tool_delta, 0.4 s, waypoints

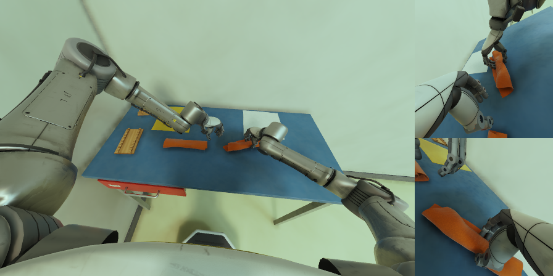R 247 644 496, 0 100 0, -26 0 97, 38, tips 14 24 134, 25 78 135, 6 78 135, -11 75 132. L 38 580 493, -1 100 -1, -84 -1 -54, 39, tips 14 -23 134, 25 -79 135, 6 -78 136, -12 -79 131. Base. Head 6 50. Camera 796, 0 77 64, 100 0 0

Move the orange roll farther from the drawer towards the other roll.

R505480501500500506497t500502500i500497500m500500500r500498499 L500500500t500500500i500500500m500500500r500500500 E500500
